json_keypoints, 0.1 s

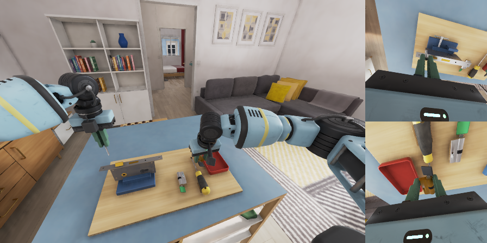R 534 -217 95, 24 -2 -97, 4 100 -1, 32. L 614 145 211, 0 0 -100, -6 -100 0, 8. Base. Camera 195 -27 507, 82 -26 -51, -30 -95 0
{"right": {"points": [505.5, -215.2, 211.3, 532.9, -243.5, 94.9, 534.9, -191.2, 94.5]}, "left": {"points": [614.0, 145.4, 331.2, 613.6, 131.4, 211.2, 615.2, 159.2, 211.2]}, "base": [0.0, 0.0, 0.000]}

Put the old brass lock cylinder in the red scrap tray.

{"right": {"points": [517.7, -262.7, 207.6, 545.9, -275.1, 91.2, 546.7, -255.1, 91.0]}, "left": {"points": [613.8, 145.5, 331.7, 613.7, 135.4, 211.7, 614.8, 155.4, 211.7]}}
